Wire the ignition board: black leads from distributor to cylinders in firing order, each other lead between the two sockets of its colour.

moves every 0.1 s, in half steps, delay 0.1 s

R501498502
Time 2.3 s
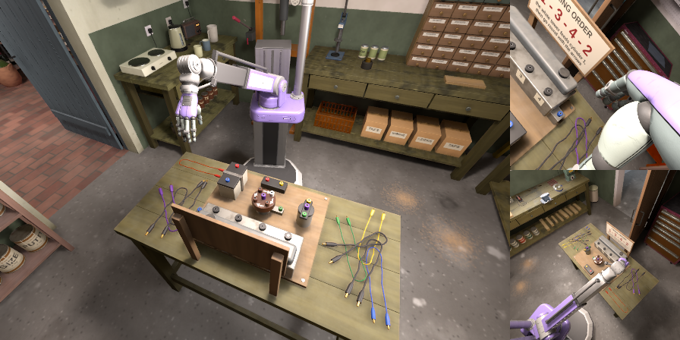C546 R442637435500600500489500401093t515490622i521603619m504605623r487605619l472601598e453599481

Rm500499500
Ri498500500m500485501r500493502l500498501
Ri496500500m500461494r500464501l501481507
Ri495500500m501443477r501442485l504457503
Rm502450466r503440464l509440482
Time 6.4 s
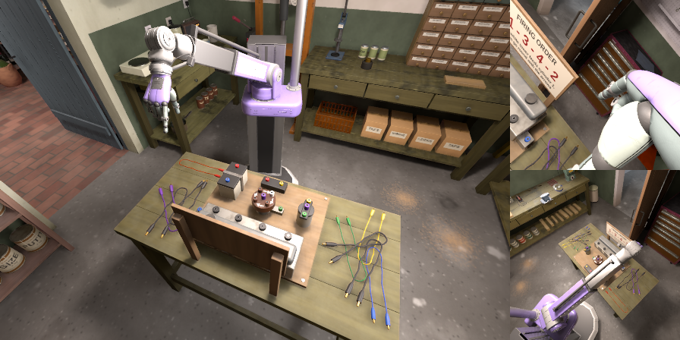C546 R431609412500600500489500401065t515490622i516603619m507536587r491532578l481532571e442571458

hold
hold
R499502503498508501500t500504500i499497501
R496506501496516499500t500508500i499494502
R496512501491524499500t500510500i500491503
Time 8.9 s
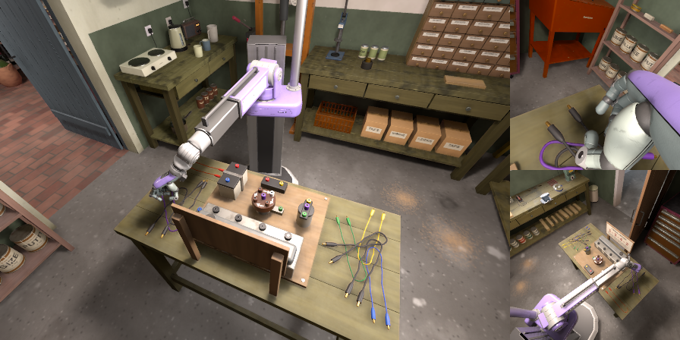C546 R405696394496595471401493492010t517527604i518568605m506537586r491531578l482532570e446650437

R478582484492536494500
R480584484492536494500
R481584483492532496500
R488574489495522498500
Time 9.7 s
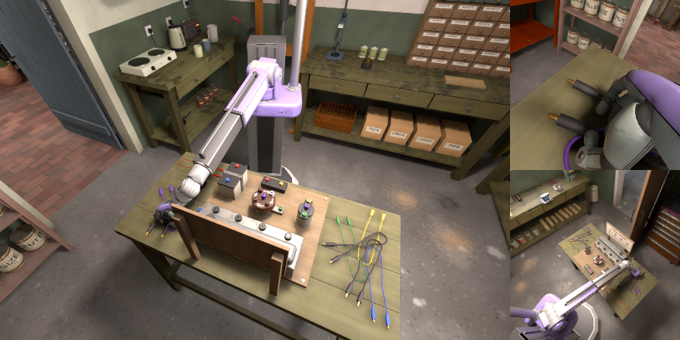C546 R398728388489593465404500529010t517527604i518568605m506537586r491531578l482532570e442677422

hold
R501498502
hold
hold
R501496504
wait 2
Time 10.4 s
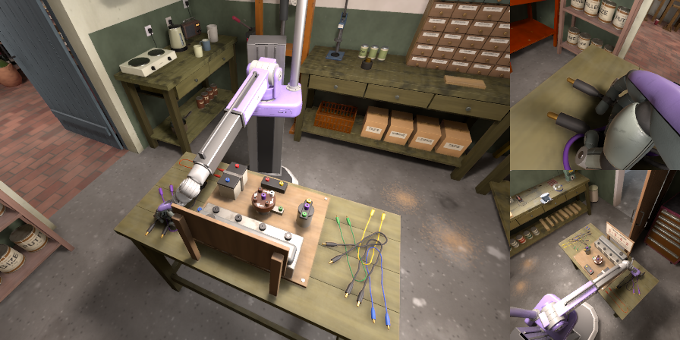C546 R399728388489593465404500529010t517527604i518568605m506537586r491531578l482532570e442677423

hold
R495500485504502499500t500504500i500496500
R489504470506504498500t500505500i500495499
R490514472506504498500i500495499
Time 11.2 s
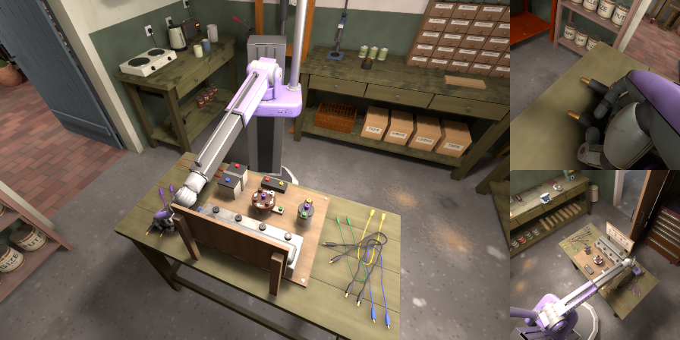C546 R396731382490595470405500531002t517531604i519560604m506537586r491531578l482532570e439679414

R484496508t501508497i501494497m500499497r500499497l501500498
Rt500505498i500497498m500499498r500500498l501500499
Rt500498500i499505501m500500501r500501500l500500501
R501498502t500495501i499509502m500501502r500501501
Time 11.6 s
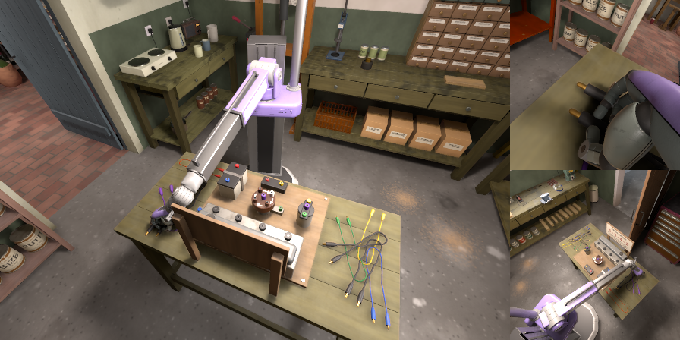C546 R393731383490595470405500531000t518533604i519559603m506536584r491531576l482532569e437679415

Rt500494502i499509502m500501502r500500501
Rt500496500
Rt500499499i499502500
hold
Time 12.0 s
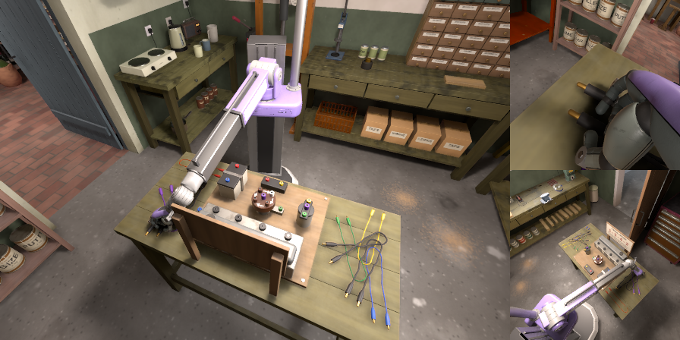C546 R393731383490595470405500531010t518527605i518568605m507537587r492531578l482532570e437679415

R501494504
R505482513
R507472521
R506478517
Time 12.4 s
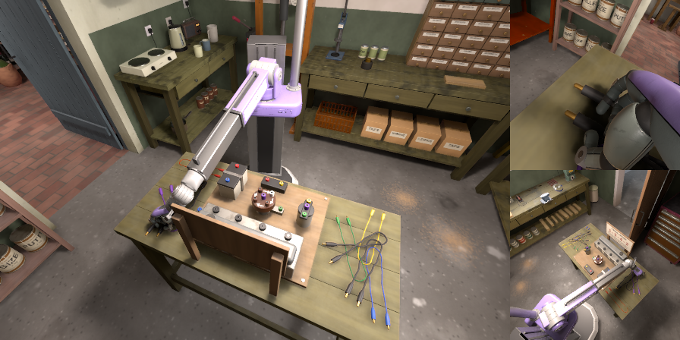C546 R394729385490595470405500531010t518528604i517568605m507537587r492531578l482532570e437678416

hold
hold
hold
R497506497498510501500
R494518494498520501500
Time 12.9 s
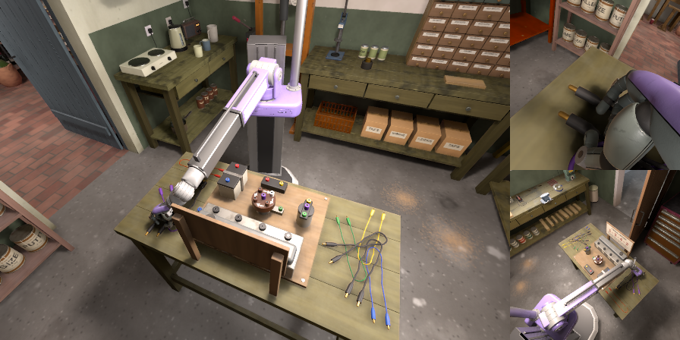C546 R394728386490595470405500531010t518528604i517568605m507537587r492531578l482532570e438676418

R495526493498520501500
R499528496498516501500
R500518500
R498506501500504500500
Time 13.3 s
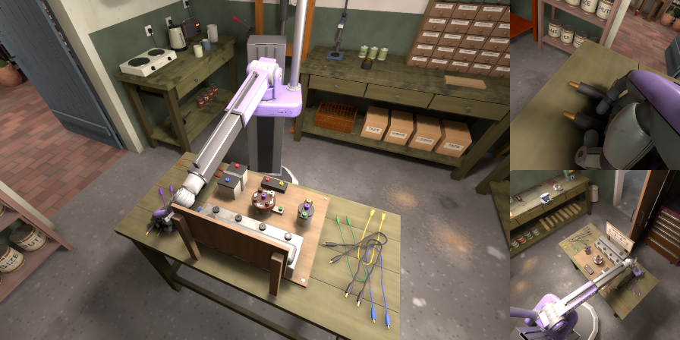C546 R393733384486594470410500543010t517528604i517568605m507537587r492531578l482532570e438681412

Rt500503500i500497500
Rt500505500i501495499
R498506501
Ri501495499
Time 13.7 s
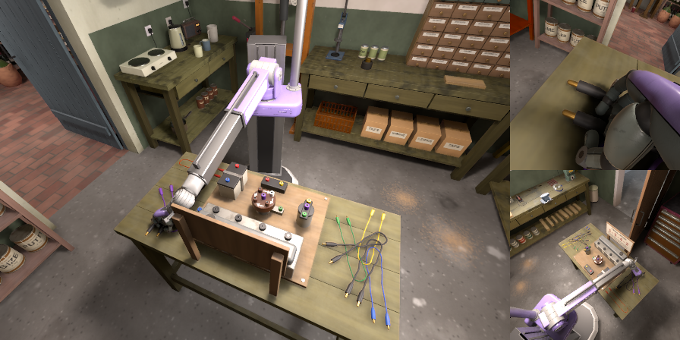C546 R393733384486594470411501545008t517528604i518566605m507537587r492531578l482532570e437681412

Rt500499500i500496500
Ri500496500
Ri500496499
Ri501495499
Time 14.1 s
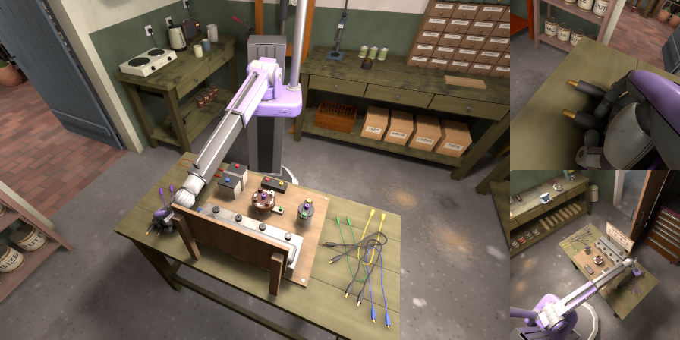C546 R393733384486594470411501545006t517528604i519560604m507537587r492531578l482532570e437681412

Ri501495499
Ri500498500
Rt501506498i501496497m500499499r500500499l501500500
Rt501512496i502492494m500498496r500499496l501500497
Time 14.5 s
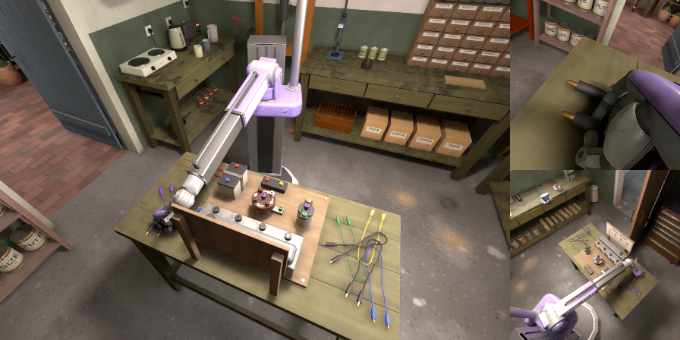C546 R393733385486594470411501545004t517527604i519556604m507537587r492531578l482532570e437681412

Rt501515494i502488492l502499496
Rt501514494i502488492m500498496r500499496
R496496501t501514492i501487491m500498496r500499496l502500496
R496482501m500498496r500499496l501500496
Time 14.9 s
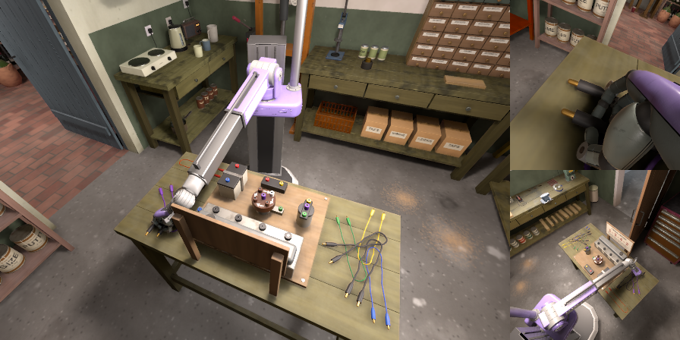C546 R394733384486594470411501545000t518532605i520556604m507534583r492530574l483531566e438681412

R497468503m500499496r500499496l501499496
R499462504t500513491i503485490m500499496r500499496l501499496
R501468504m500499496r500499496l501500496
R501482502m500499496r500499496
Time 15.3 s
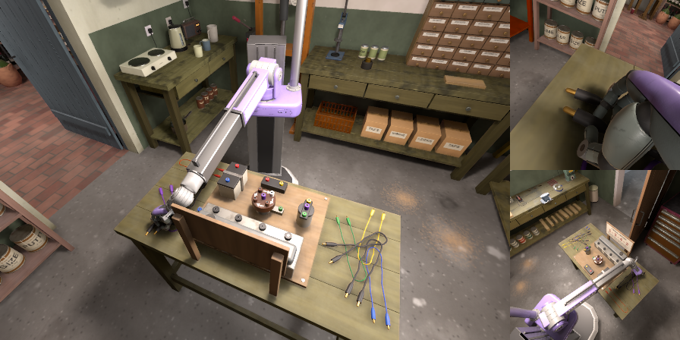C546 R393728384485594470411500545000t519533606i519557604m507533578r492529570l483530561e438676412

Rm500499496r500499496
Rm500500497r500500496l500501498
hold
R501486504501498502500m500501498
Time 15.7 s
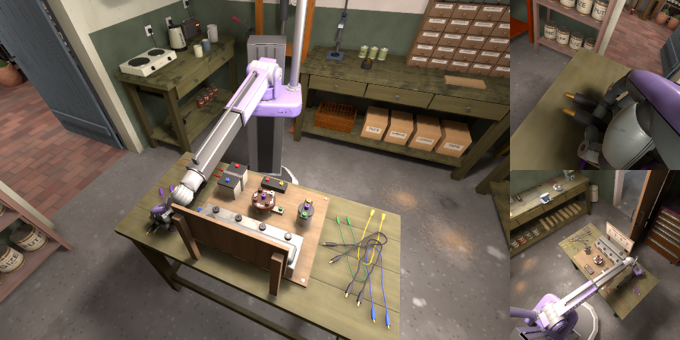C546 R393726384485594470411500545000t519533606i520557604m507532572r492528565l483531557e438674412

R504466505501494504500
R510448511503488508500
R518436521505478515500
R524430526507472519500
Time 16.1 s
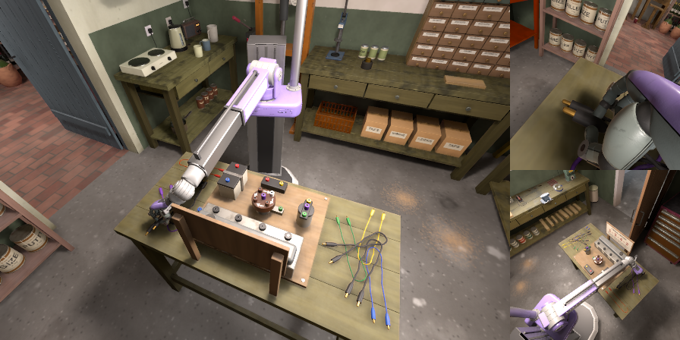C546 R394718386483594471408495538000t519533606i520557604m507532571r492528565l483531556e440670414

R526428527507470521500
R526428527508470523500
R526430527508472523500
R524430528510472524500
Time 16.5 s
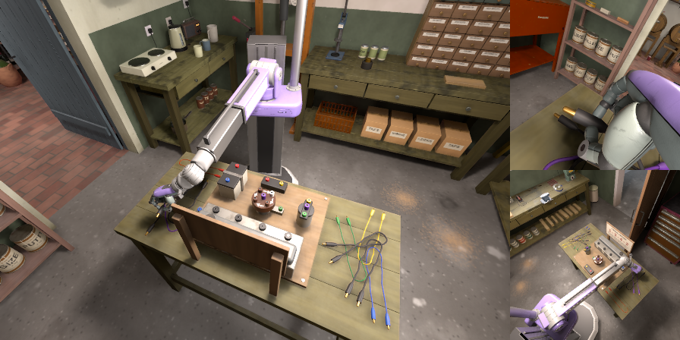C546 R400702392474592472404478516000t519533606i520557604m507532571r492528565l483531556e449661426

R523428530513474525500
R522424533515478524500
R519424536519480525500
R516422539522482526500
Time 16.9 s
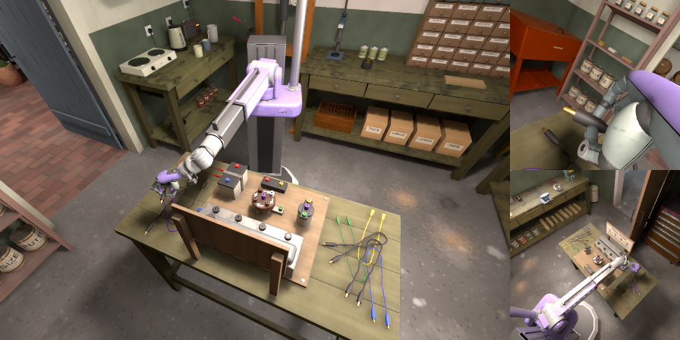C546 R404687398463590476408461495000t519533606i520557604m507532571r492528565l483531556e457652437

R512420540524486526500
R511418543528492524500
R507420544529496522500
R505420545531498521500
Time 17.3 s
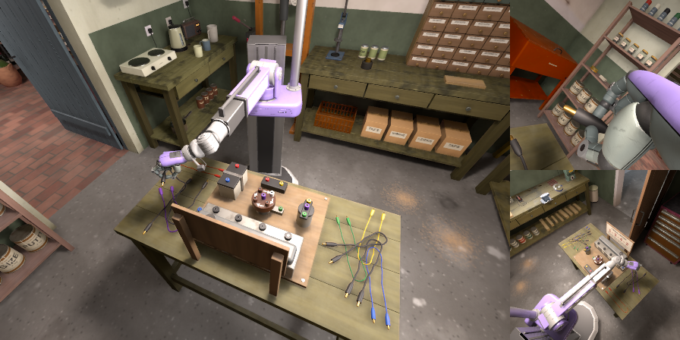C546 R407669407448585489418447478000t519533606i520557604m507532571r492528565l483531556e463642445

R501422546531502521500
R500422549532506519500
R498422549533510516500
R497424547534512513500
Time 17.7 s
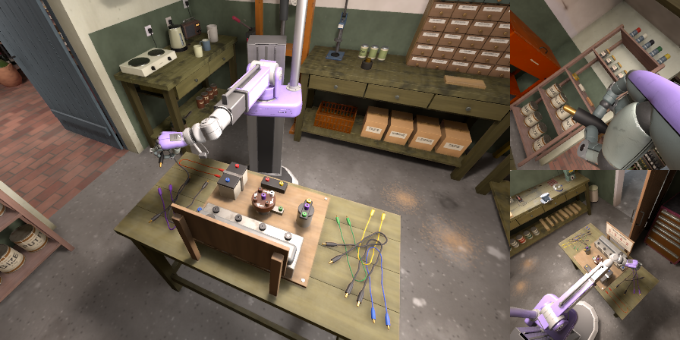C546 R406652418437577509425443466000t519533606i520557604m507532571r492528565l483531556e467631450

R496426548534514512500
R496430548533516510500
R498432549534516507500
R499442547537514502500
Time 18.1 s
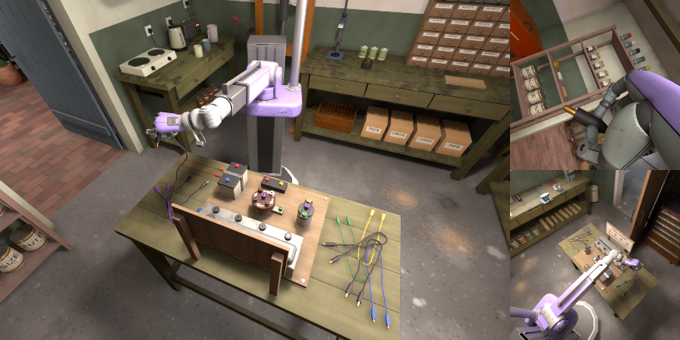C546 R406636429433566534426446460000t519533606i520557604m507532571r492528565l483531556e468621450

R501452544538510500500
R506478536535502496500
R513512525531490491500
R520546508525480487500
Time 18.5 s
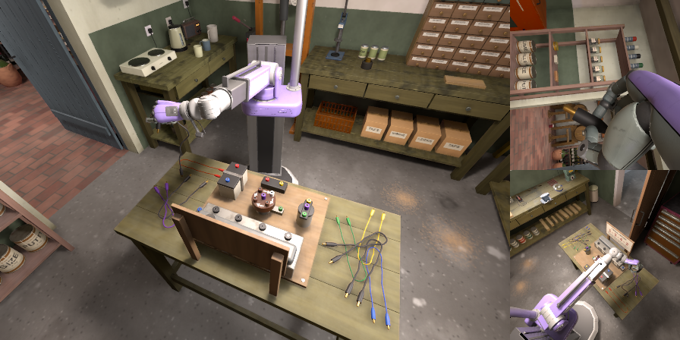C546 R407628438436556553424460450000t519533606i520557604m507532571r492528565l483531556e468614451

R525572491516472486500
R530582477510468486500
R536580470511466490500
R540570463511464494500
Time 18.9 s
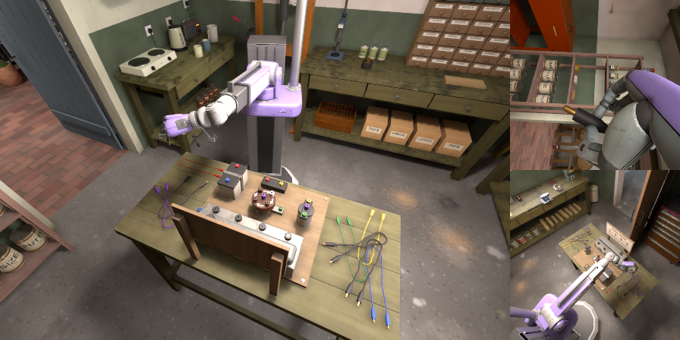C546 R412644435430555546433474430000t519533606i520557604m507532571r492528565l483531556e472622457

R543560460511464496500
R546554456512464498500
R547548454513464502500
R548544449512464504500
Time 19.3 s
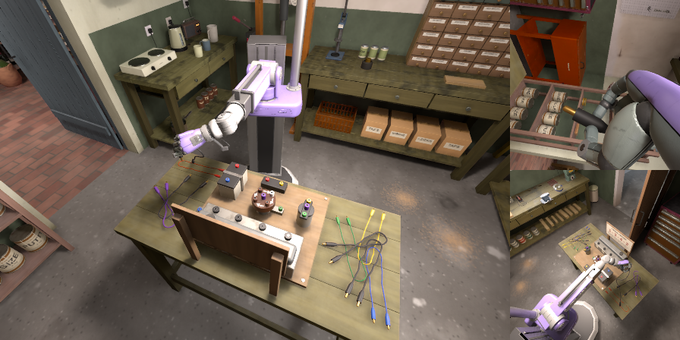C546 R422657425421552531454483413000t519533606i520557604m507532571r492528565l483531556e479633459

R548540449513464506500
R550536449513464506500
R552534448511464509500
R551532446512466511500
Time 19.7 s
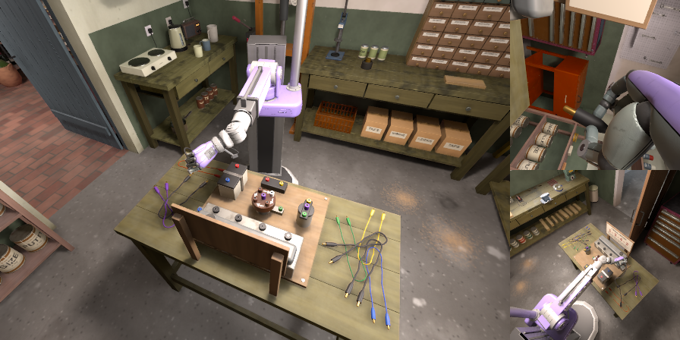C546 R432665413412545514479490403000t519533606i520557604m507532571r492528565l483531556e485641459

R551532446512466511500
R553532446510464511500
R552532444510464511500
R551534444510466511500
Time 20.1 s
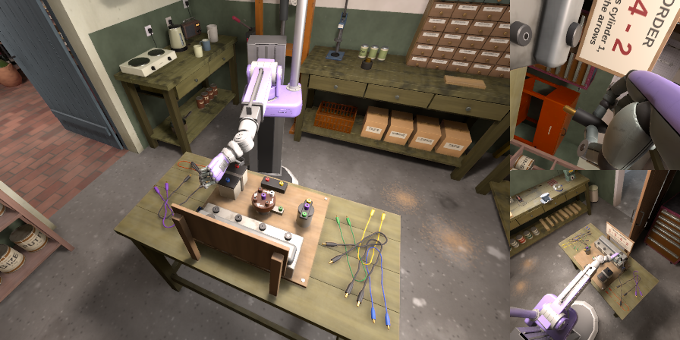C546 R444673400407537494506499400000t519533606i520557604m507532571r492528565l483531556e491648456

R551536444509466514500
R537540455508472510500
R512544473504484505500
R496536489
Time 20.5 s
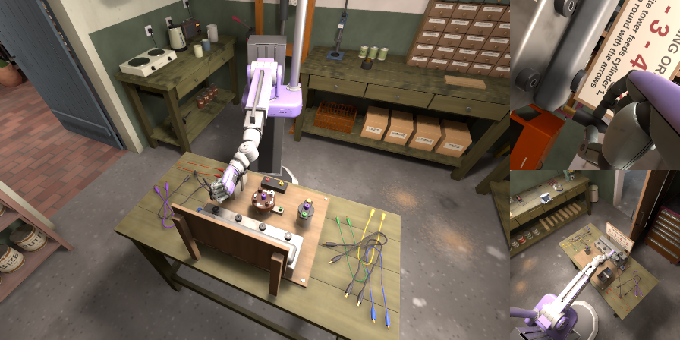C546 R453681389407530477526507404000t519533606i520557604m507532571r492528565l483531556e495656452

R495516498
hold
hold
hold
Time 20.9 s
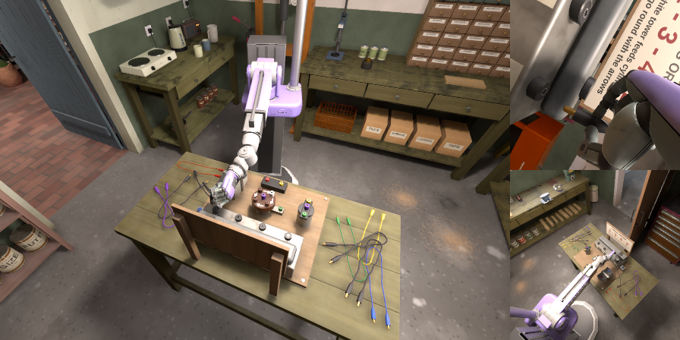C546 R452685388408529476527507404000t519533606i520557604m507532571r492528565l483531556e494660451

hold
R497498503
hold
hold
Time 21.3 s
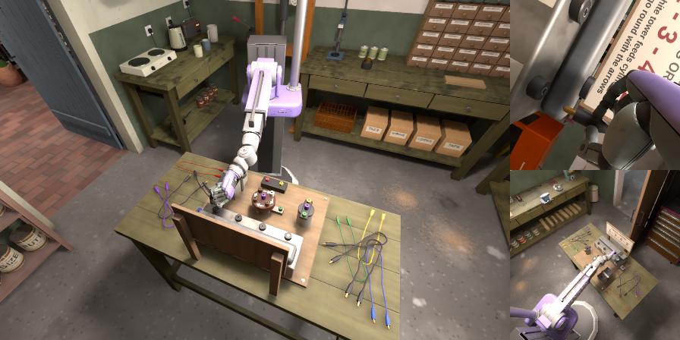C546 R452685388408529476527507404000t519533606i520557604m507532571r492528565l483531556e494660451

R498498501
hold
hold
R503508503502500493500
R507520502504500486500
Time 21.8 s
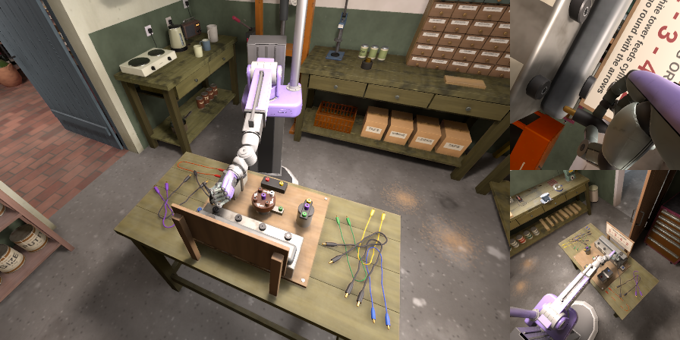C546 R452685388408529476527507404000t519533606i520557604m507532571r492528565l483531556e493660451

R505526502504500486500
R503526501503500490500
R501520502
R499514503
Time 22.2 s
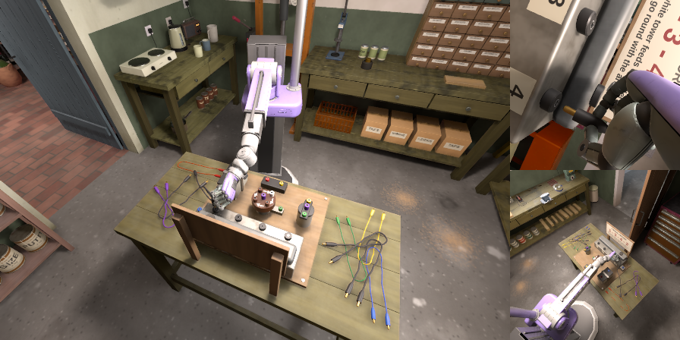C546 R453690388411538477528506404000t519533606i520557604m507532571r492528565l483531556e493661450

R499510503
R499510503
hold
hold
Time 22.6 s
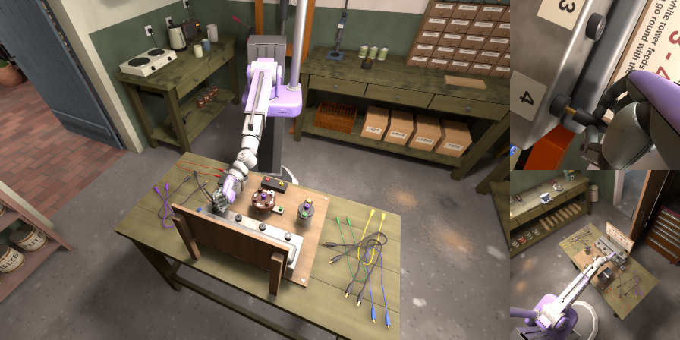C546 R453693388411538477528507404000t519533606i520557604m507532571r492528565l483531556e493664450

hold
R498502501t501515490i504482487m500500499r500501498
R500506500t501516489i504482486
R500508500
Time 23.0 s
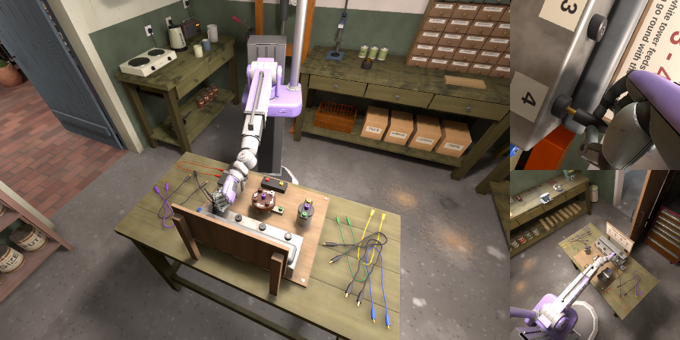C546 R453694388411538477528507404000t519533606i519557604m507532571r492529564l483531556e493664450

R498510501
R496512501
R499512503
R498514501
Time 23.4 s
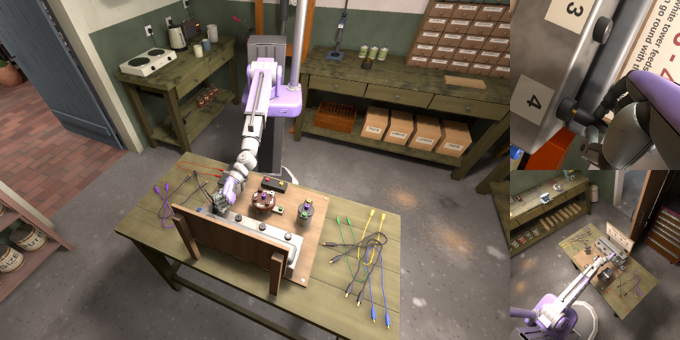C546 R453695388411538477528507404000t518533606i519557604m507532570r492529564l483531556e493665450

R496516501
R494518500
R496516501
hold
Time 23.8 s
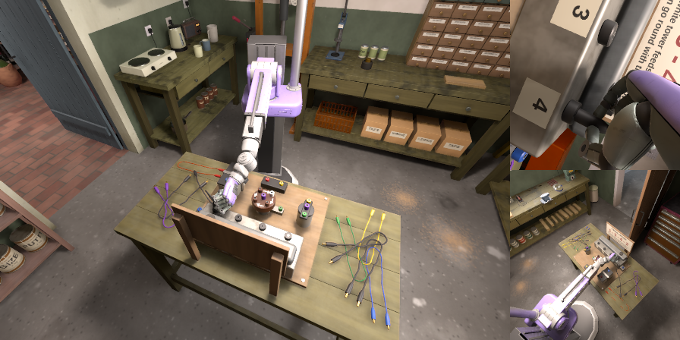C546 R454697388411539476528506404000t518533605i519557604m507532570r492529564l483531556e493667450

hold
hold
hold
hold
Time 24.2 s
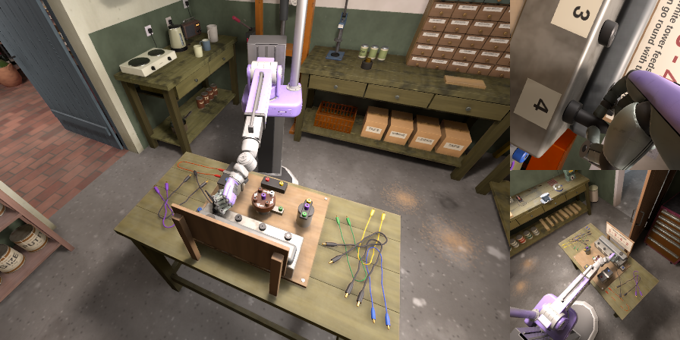C546 R454697388411539476528506404000t517534605i519558604m507532570r492529564l483531556e493667450

R496504501
R496494501t502512492i503486491
R496494501t500504497i501495497r500500499
Rt498500500i500501500r500500501
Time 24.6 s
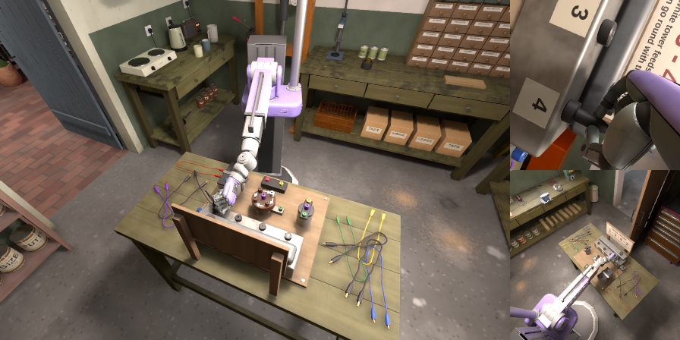C546 R454697388411539477528506404000t518533605i519558604m507532570r492529564l483531556e493666450

Rt498499499r499500500
R498498501t499499500r500500499
Rt499499500i500500499r500500499
Rt499497500i499502500m500500501r500500501l500500501
Rt499493499i499508501m500500503r500500503l500500502
Rt498492498i499510501m500502511r500499506l500499506
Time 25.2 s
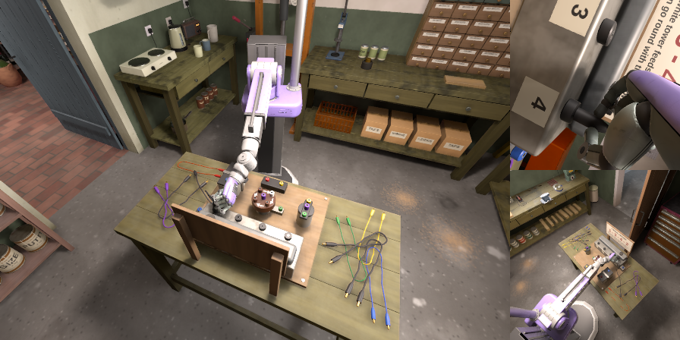C546 R453696388411538477528507404001t518531606i519561604m507532570r492529565l483531556e493666450

Rt500497499i499506501m500501507r499501509l499500510
R503496503m500503509l499500505
R517488507t500499500i499503500m499502508r499502505l500502508
R534480513499502498500t499495501i499506500m499502507r500502504l500501506
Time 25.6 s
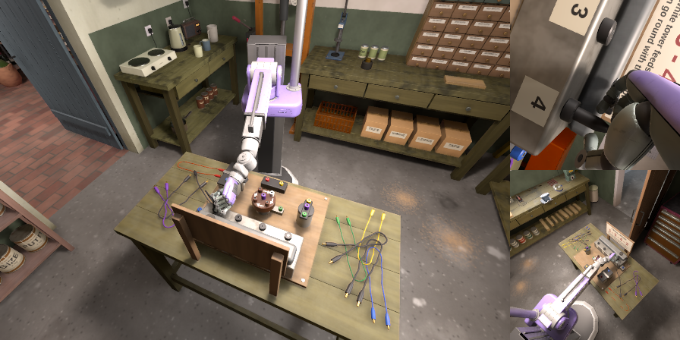C546 R454696388411538477528507404012t517525605i517569605m507534579r492529574l482531565e493666450

R536476519496512495500t500496501m500501503l500501502
R526480525492522490500m500501502l500501502
R508488529490528489500
R494494532487532488500l500500502
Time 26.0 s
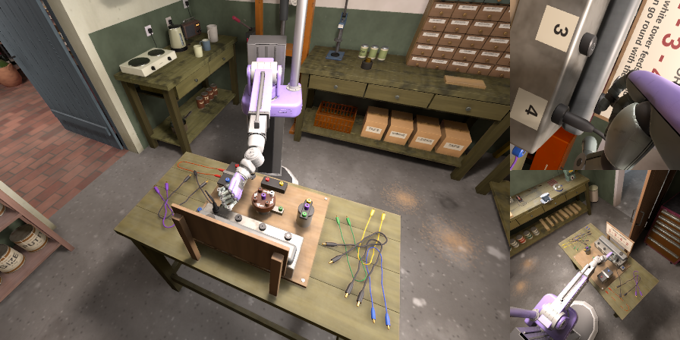C546 R460692392411542483520503402020t517521605i517575606m506536586r492531578l482532569e500662452

R483498542489534487500
R475500555490532489500
R466502567490532489500
R461502575490534489500
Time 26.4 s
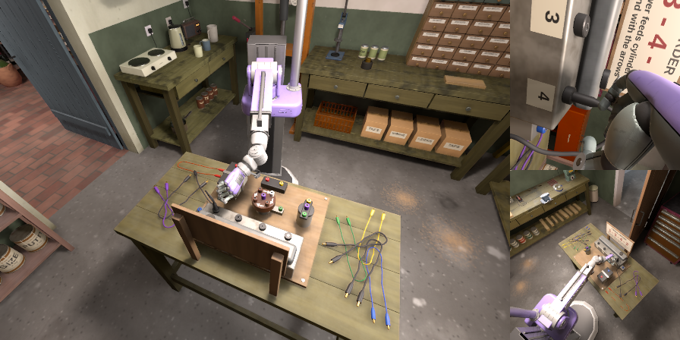C546 R457692402413549500496493400020t517521606i517575606m506536587r492532578l482532570e502661454

R457504578490534489500
R455506579491534486500
R455510577491534486500
R454512573491534486500
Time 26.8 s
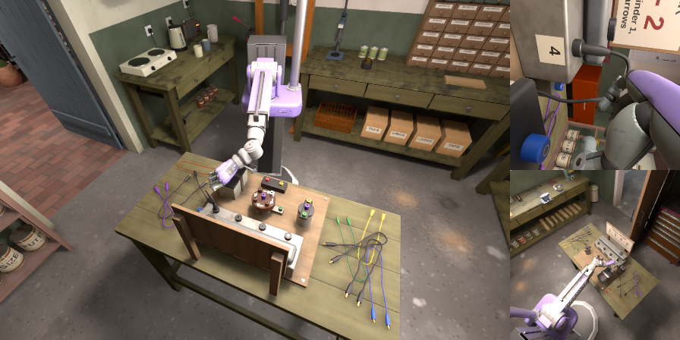C546 R449694419420558517470487405020t517521606i517575606m506536587r492532578l482532570e498660462

R452516570493532486500
R453516565493532486500
R451518561492532484500
R450520558492532484500
